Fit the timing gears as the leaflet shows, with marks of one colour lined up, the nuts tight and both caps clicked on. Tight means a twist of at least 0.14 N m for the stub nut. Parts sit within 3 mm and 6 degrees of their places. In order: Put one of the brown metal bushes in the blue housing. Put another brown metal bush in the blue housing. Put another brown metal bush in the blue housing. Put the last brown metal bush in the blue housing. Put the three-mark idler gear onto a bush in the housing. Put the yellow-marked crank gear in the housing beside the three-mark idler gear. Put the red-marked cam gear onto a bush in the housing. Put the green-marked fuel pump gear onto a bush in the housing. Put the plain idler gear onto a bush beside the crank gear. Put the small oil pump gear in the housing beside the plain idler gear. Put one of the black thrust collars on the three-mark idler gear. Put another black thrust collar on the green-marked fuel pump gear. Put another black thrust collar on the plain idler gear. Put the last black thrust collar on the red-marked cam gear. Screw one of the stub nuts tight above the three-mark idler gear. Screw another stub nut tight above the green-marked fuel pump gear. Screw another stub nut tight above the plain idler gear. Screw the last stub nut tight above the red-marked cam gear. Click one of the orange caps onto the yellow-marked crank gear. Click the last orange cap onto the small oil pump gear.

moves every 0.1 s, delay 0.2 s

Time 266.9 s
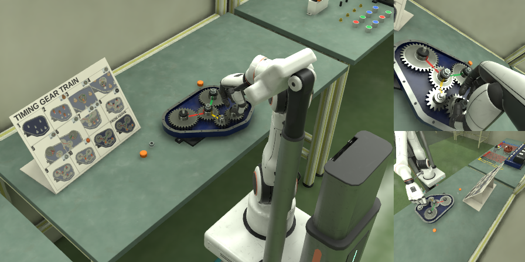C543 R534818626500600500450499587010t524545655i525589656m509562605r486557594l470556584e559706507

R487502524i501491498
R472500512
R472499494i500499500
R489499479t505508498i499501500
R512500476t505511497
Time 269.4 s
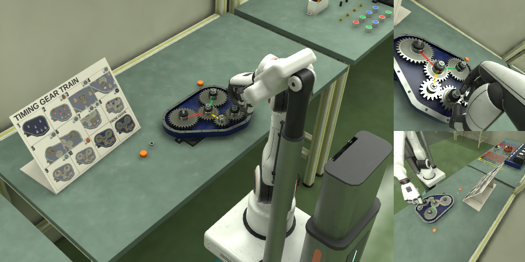C543 R541818628500600500450500586011t524544654i525591657m509562605r486557594l470556584e559706510

R493500494i500501501
R497499497i500502501
hold
hold
R500500499500507500500t500503500i500497500
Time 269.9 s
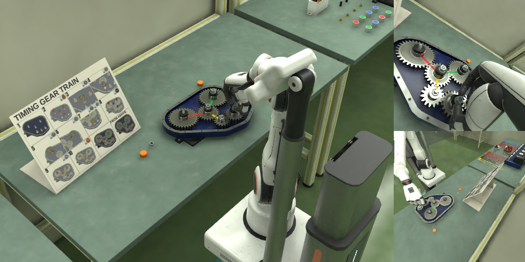C543 R536818629500600500450500586010t524544654i525588656m509562605r486557594l470556584e559706510

R501500499500514500500t500505500i500495500
R501500499500517500500t500505500
R500500499500517500500i501495500
R500499499501515499500t500498500i500499500
R500499499501513499500t501506497i502492496m500500498r500500498l501500498
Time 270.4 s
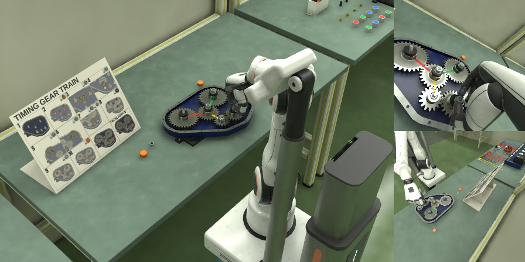C543 R536818629499600500462500593005t524547654i525586657m509562605r486557594l470556584e559706507

R500500499500507499500t502515492i503485491m500499495r500500496l501501496
R500500499500504499500t503520490i504480488r500500496
R500500498500507500500t502518491m500500495r500500496l501501496
R500500498500511500500t503519491i503479488m500500495r500500496l501501497
R499501498499514499500i501478488r500500496l500501497
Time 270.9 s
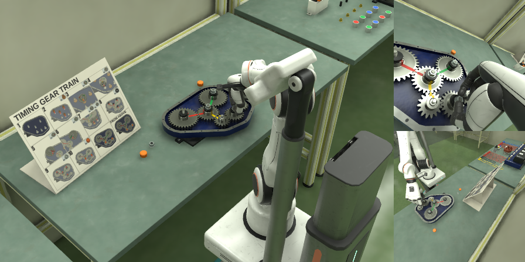C543 R536818628499600501485499599001t524550653i527584656m509561601r486557590l470556581e560706505

R499501498499516499500m500500496r500501496l500500497
R500501498499518500500m500500496r499501496l500501497
R500501498499519500500
R499502498499518499500m500501496r499501496l500501497
R499502498499521499500
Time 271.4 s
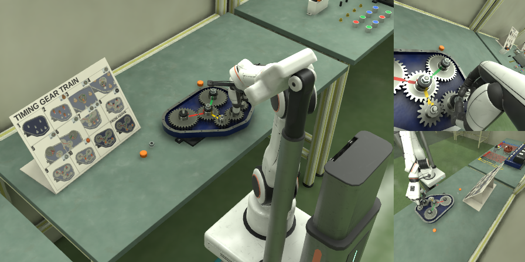C543 R536818628499600501508499600000t523551654i525583657m509561595r486557585l470557576e561706505

R499502498499531499500
R499502498499540499500i504479488m500502499r500502499l500501499
R498502499499545499500
R497502499499547500500
R497501500498549500500t504519490r500502499
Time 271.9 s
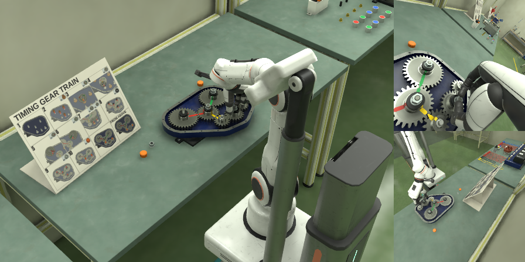C543 R536818628499600501561500579001t524551654i527583657m509563590r486559580l469559573e558706513

R497501501498550500500
R497502502498551500500
R497502502498551500500
R498501502498546500500
R498502502498536501500
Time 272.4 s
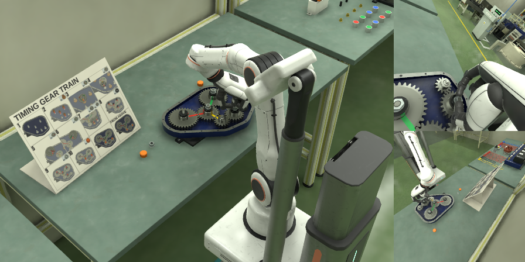C543 R535818627500600503600500497001t523551654i531582657m509564589r486561579l469560572e545711538

R499502502498527502500t507519490
R499502501499520502500
R499502500499512501500
Rt510519490i498479486
hold
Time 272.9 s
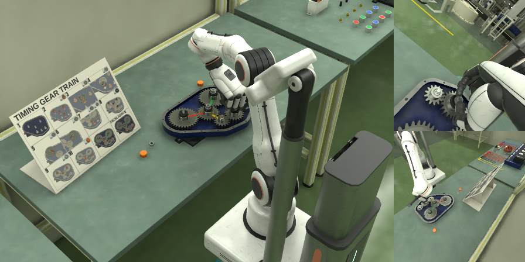C543 R535818628501600501578500438001t520551654i532582657m509564589r486561579l469560572e542718553

hold
Rt509518491i500479487
Rt504508496i499491495
R498501498t499500500i502500500
Rt499499500i504501500
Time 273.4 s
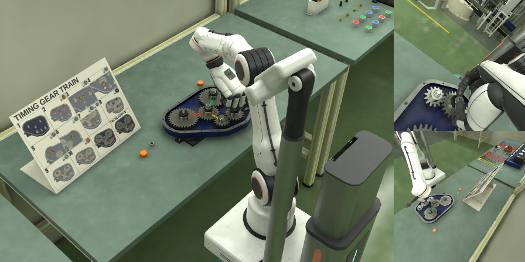C543 R535818628501600501576500435002t521551653i530583657m509564589r486561579l469560572e542719555

Rt499498500i502502500
Rt500497500i501502500
Rt500496500i500504500
Rt501491501i499511501m500498507r500497504l501497504
Rt501490502i496514500m500499508r500495506l500498504
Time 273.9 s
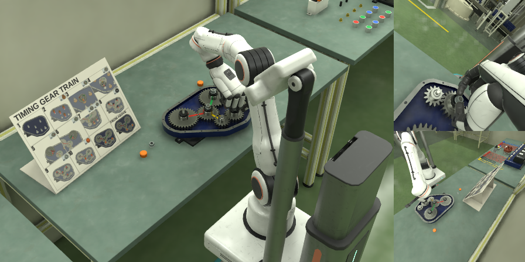C543 R535819628501600501576500435005t521548653i530585657m509564589r486561579l469560572e542719555

Rt502492501i495509499m500500508r500499507l501497508
Ri495503499m499500508r500499504l501499504
Ri497499500m499499507r500500503
Rm500499506r500500503l500500502
Ri500499500r500500503
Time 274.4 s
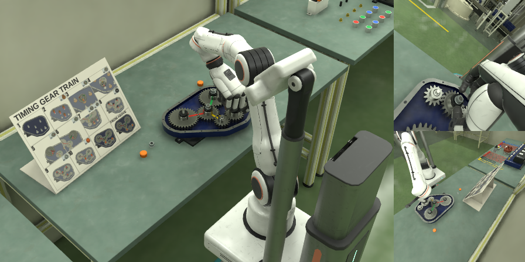C543 R535819628500600500576500435022t523537655i525598656m509563599r486558587l469556580e542719555

Rr500500503l500500502
R500494499r500500503l501500502
R499488499500499500500r500500503l501500502
R490481495500489500500l501500502
R477477490500474500500l500499502
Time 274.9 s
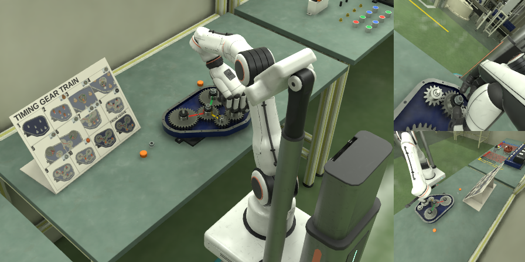C543 R535818628500600500576500435022t523536655i524597656m509562605r486558591l469556582e542719555

R466479484501466500500
R459487481501464500500
R456495480500464500500
R456499481500465500500
R456501480500464500500
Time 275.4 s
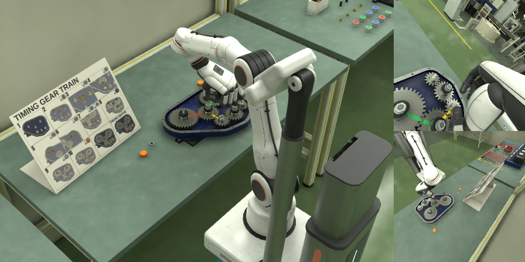C543 R523809623500600501595501469022t523536655i524597656m509562605r486557593l469555585e540713541

R456502480500464501500
R457504480500465501500
R457506481500465502500
R457508481500464502500
R458509481500464502500
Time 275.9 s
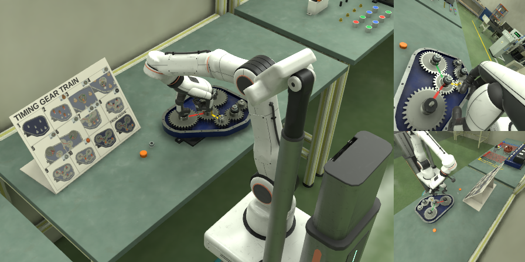C543 R498809612501600501593499537022t523536655i524597656m509562605r486557593l469555585e541709528

R459512481500465502500
R460514482500465502500
R461518483500464502500
R463521483500464502500
R472523487499469502500
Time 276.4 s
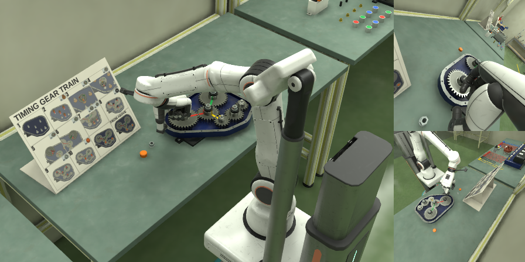C543 R474815602501600500548499588022t523536655i524597656m509562605r486557593l469555585e543708521

R483523492499476503500
R492518497500484503500
R498511499500491503500
R501505501500496502500
hold
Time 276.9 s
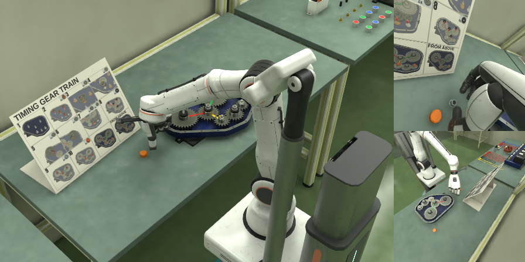C543 R458828594501600500490500599022t523536655i524597656m509562605r486557593l469555585e543708520

hold
R501499500
hold
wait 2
R502500501
hold
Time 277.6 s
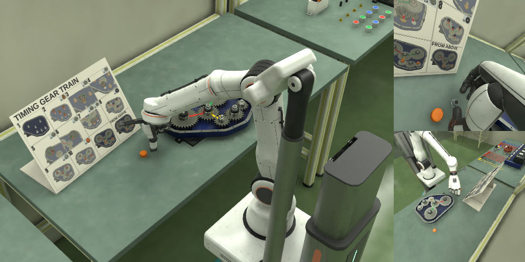C543 R458829594499600500486500599022t523536655i524597656m509562605r486557593l469555585e544708520

hold
hold
R501504500t501504500i500496500
R501510500t501505500i500495500
R501512500i500495500
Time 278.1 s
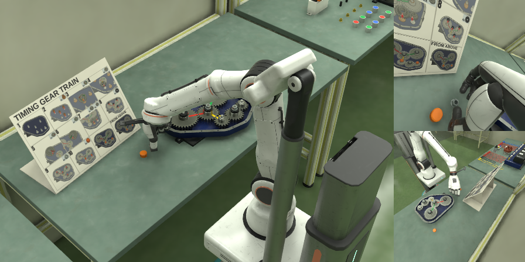C543 R458830594499600500486500599021t523537655i524597656m509562605r486557593l469555585e544708520

R500511500i500495500
Rt500501500i500495500
R501502500t500502500i501495500
Rt500503500i500496500
Rt500504500i500496500
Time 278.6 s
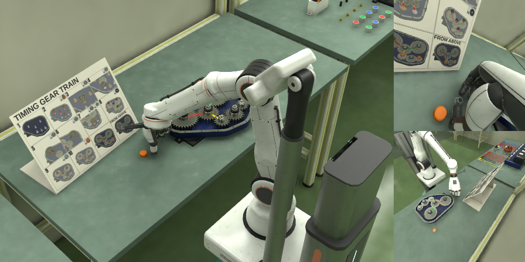C543 R458835594499600500486500599012t524542655i525589656m509562605r486557593l469555585e541708522

Rt500504500i500496501
Rt500504500i500496501
Rt500504500i500496501
Rt500499500i500500501
R501500499t501502498i501497498m500500499r500500499l501501499
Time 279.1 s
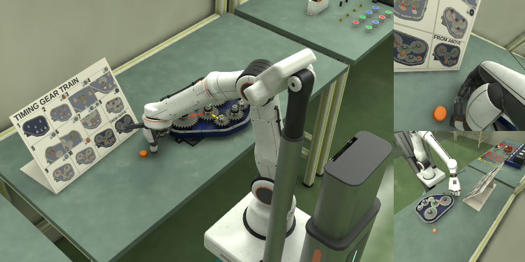C543 R458835594499600500486499599005t524546655i525583656m509562605r486557593l469555585e541708522

R501497499t501506497i501494497m500499495r500500496l501501496
R501491500499498500500t501509496i501492496
R503476503500490500500m500500495r500500496l501501496
R506463506500483500500t501510496i502491496m500500495r500500496l501501496
R510462509500481500500r500500496
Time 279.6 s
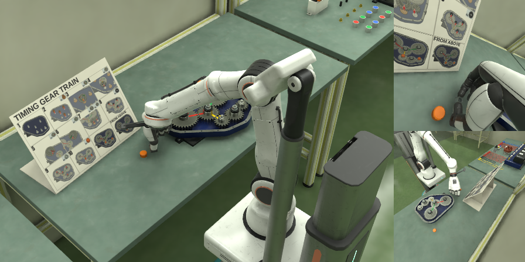C543 R458832594499600500483500599004t525547655i526583656m509561601r486557590l470556581e542708521

R513468512499482500500m500500496r499501496l500501497
R515475513499484501500m500500496r499501496l500501497
R515479514500485501500
R515483515500487500500m500500496r500501496l500501497
R515485515500488500500
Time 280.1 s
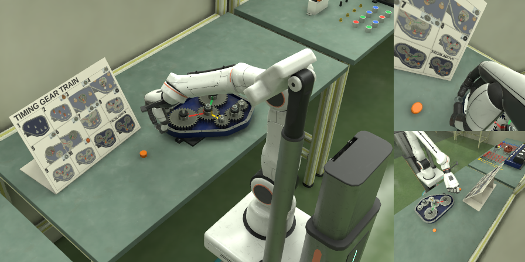C543 R463815600499600500454500589004t525547655i526583657m509562594r486558584l470558576e556706514

R516487515500488500500m500501497r500502498l500501498
R517489516500487500500
R517491516500487500500m500502499r499502499
R517493517500487500500
R519495518500487500500
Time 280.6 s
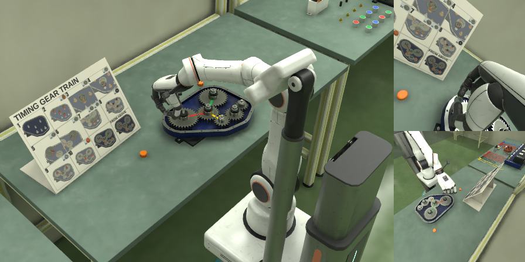C543 R472808608499600500434499575004t525547655i526583657m509562590r486560580l469559573e559706512

R521499521500486500500
R522503522500484500500
R519511519500484500500
R515517515500485500500
R509516509500489500500
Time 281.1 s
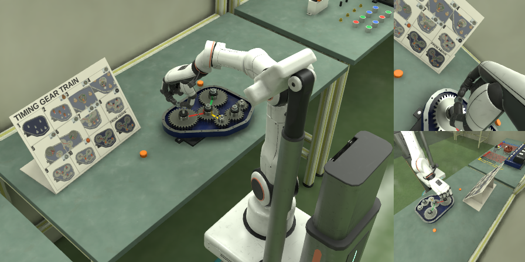C543 R484807621500600500415499552005t525547655i526583657m509564589r485561580l469559573e556706518

R504510504500494500500
R502505500
Rt501508497i501492496r500501499l500500499
Rt501505498i501494497m500500499
Rt500504499i500495498
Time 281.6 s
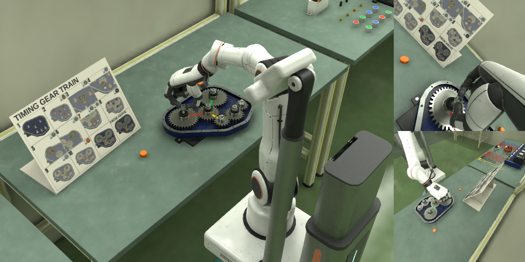C543 R487813624500600500408500539005t524547655i526583657m509564589r485561580l469559573e553708527

Rm500500501l501500501
Rr500500501
R500499499500499500500t501505498
hold
R500500499
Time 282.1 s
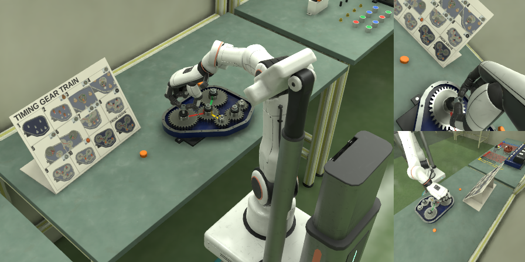C543 R487813624500600500408500539005t524546655i525582657m509564590r486561580l469559573e553708526

hold
hold
hold
R501501499
R500502499
R500503500501500500500
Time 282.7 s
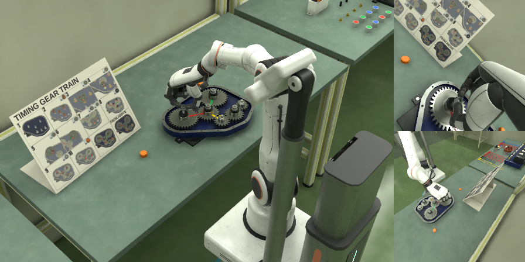C543 R487813624500600500408500539005t525546655i525582657m509564590r486561580l469559573e553708527

R500503500
R501505499
R501506500
R501506500
R500505499500501501500i501495497
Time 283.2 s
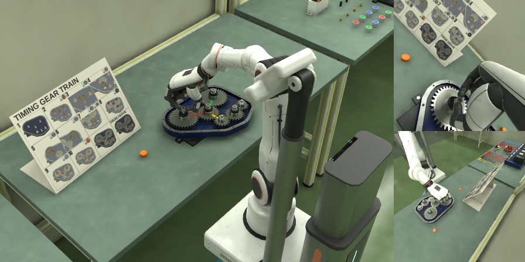C543 R487816624500600501408500539005t525547655i525582657m509564590r486561580l469559573e553708527

R500503499500504501500m500500499r500500499
R501501499500508500500l501500499
R501500499500514500500t501506498i501494497
R501500499500519500500t501506498i501493497
R501500499500522499500t501507497
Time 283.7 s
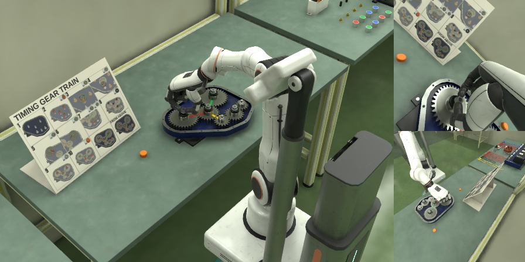C543 R487818624499600501410499545004t524547654i526582656m509564589r486561580l469559573e553708527

R501500499501521499500t501508497i501491496
R501500498501518500500i502491496
R501500498501516500500
R501500499500515499500
R501500499500514499500
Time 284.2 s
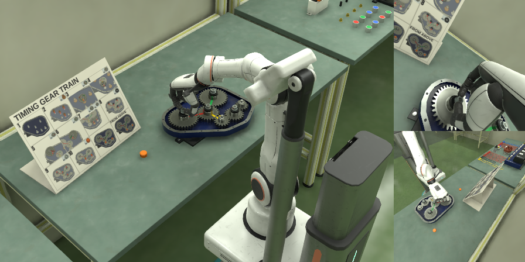C543 R487818624499600501435499576004t524548654i526582656m509564589r486561580l469559572e555707519

R501500499500514500500
R501499499500510500500
hold
hold
R500499499500499499500i501492496
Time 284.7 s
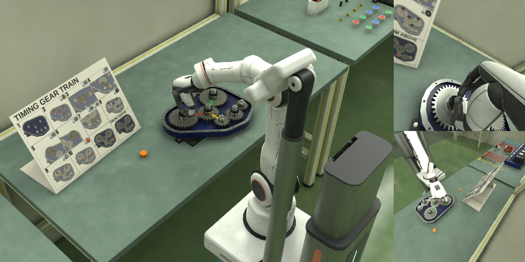C543 R487817623498600501454498589004t524548655i526582656m509564589r486561580l469559572e556706517

R500500499500497499500t501503499i501496498
R500500499500492500500t500499500i501500500
R500499499500488500500i500501500
R500499499500486500500t500498500i500502500
R501499499500484500500t500498500i499502500
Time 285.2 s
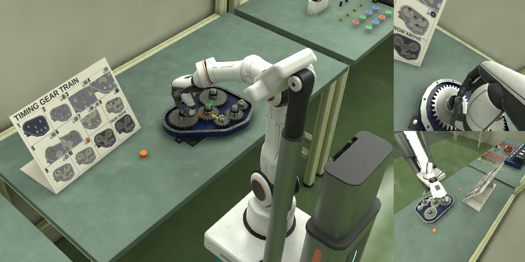C543 R487817623499600501447499585005t524547655i527583657m509564589r486561580l469559572e556706517

R501499500500483500500t500496500i499504500
R500499499500484500500t500498500
R497499495500491501500
R496499490i500502500m500498507r500497504l501498505
R502499487m500499508r500496506l500498504
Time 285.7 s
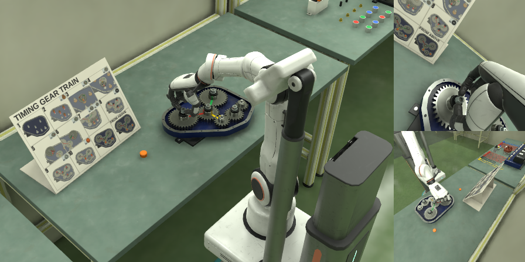C543 R487817623500600501426499567010t524544655i525587657m509564589r486561580l469559572e555707520

R510499492m499501510r500499507l501497508
R518499505m499500509r500499504l500499505
R519500517i499497499r500500503l500500504
R503502524i499492497r500500503l500500502
R480501518i500491497r500500503l501500502
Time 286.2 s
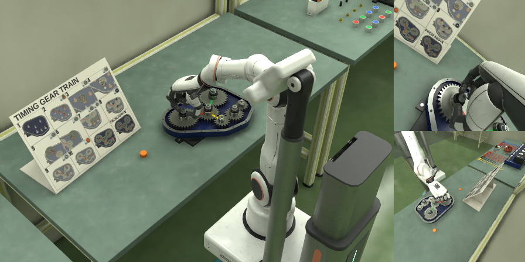C543 R489817621499600502424498565015t524544655i525597659m508562602r486558587l469556580e556706517

R470500501i500497499m500500501r500500503l501500502
R478499484t501503499i500499500r500500503l501500502
R500499478t506509498i500501500r500500502
R523499484t504510497r500499502l500499501
R531500499500500500500t501503499m500500501
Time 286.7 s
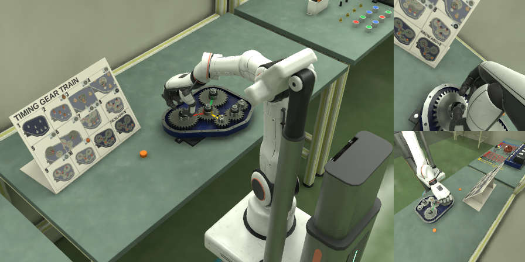C543 R482817622499600501424499565013t523540656i525589657m509561604r486558592l470556584e553707523

R523500514t500500501
R501501521i500491497
R479501517i501491497l501500500
R469500501t499499500
R477499484i500499500
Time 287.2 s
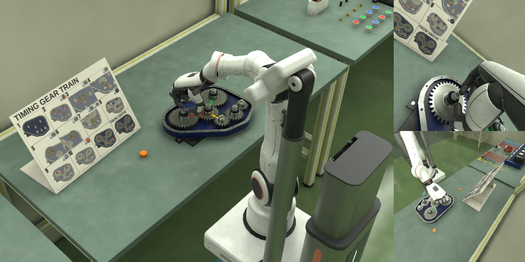C543 R489817626499600501424499565009t525545655i525590657m509561605r486557593l469555584e555707521

R500500478t505509497i500501500
R523500484t504510497
R531500499t501503499
R522499514t500499500
R502502523i499493499
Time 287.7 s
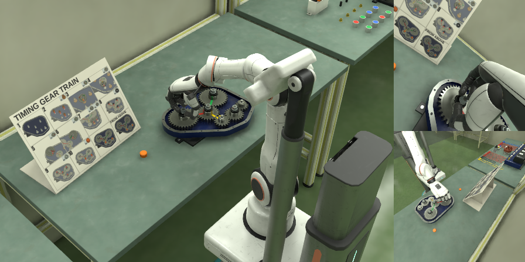C543 R488817619499600501424498565010t525546654i525592657m509561605r486557593l470555584e556706518

R480502518i500491498
R471500500i500497499
R477499484i500499500
R500501478t504510499
R522502483t504510499
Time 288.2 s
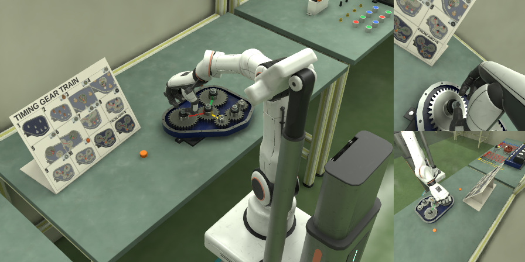C543 R485817626500600500424500565017t521536655i525589656m509561605r486557593l470555584e553707524

R530500499t501503500
R522499515t500499500
R503501523i500492497
R480501518i501491496
R470500501i501497498
